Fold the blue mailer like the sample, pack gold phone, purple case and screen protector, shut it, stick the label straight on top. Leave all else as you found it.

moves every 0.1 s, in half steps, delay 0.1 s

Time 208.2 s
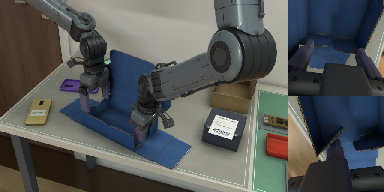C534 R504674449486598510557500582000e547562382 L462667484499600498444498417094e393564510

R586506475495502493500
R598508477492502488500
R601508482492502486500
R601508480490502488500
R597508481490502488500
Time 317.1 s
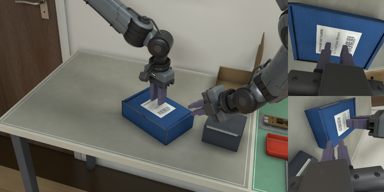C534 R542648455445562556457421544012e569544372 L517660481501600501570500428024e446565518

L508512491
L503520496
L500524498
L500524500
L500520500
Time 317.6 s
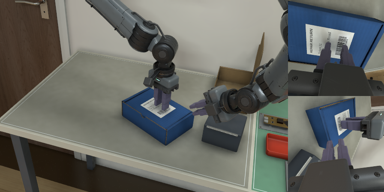C534 R542648455445561556457421544012e569544372 L519665479501600501570500428024e449565515

L500514500
L500510502
L498510502
hold
hold
R505494495498500498540 L498494502
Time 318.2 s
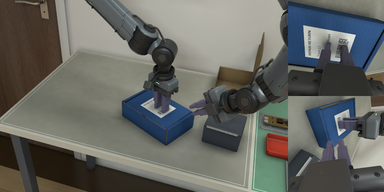C534 R542648456445561556457421544012e569545372 L519666479501600501570500429024e450565515

R510488490498500498540e499492484 L498478502498500502536
R518480481498500498540 L495464505
R523474476496500497540 L487456514500500500500
R522478480496500497538 L470448531
R514486488 L455442547e440478552
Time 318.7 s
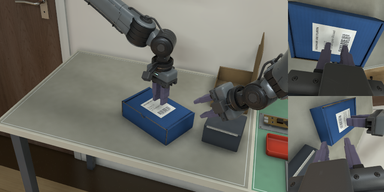C534 R547643450447564555455423546051e571540366 L516656482501600501570500429038e442564520

R505492497 L445442555
L450446554
L463458538
L475474524
L490488512
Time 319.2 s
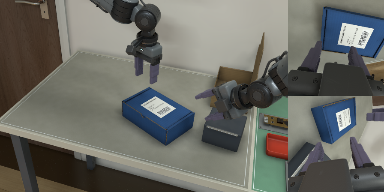C534 R548642450446564555455423546060e571539365 L504643494501600501570500429060e427557530

hold
hold
hold
hold
hold
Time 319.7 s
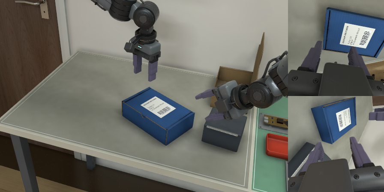C534 R548642450446564555455423546060e571539365 L504643495501600501570500429060e427556530

hold
hold
hold
hold
hold
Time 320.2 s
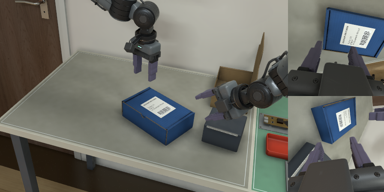C534 R548642450446564555455423546060e571539365 L504643495501600501570500429060e427556530

done
